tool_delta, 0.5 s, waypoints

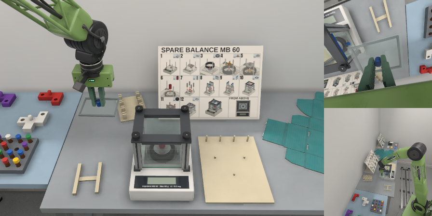R -208 580 717, -1 100 0, -100 -1 4, 16. Base. Camera 814, -1 64 77, 100 1 0

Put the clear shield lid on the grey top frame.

R538314477501500497492 B500500500
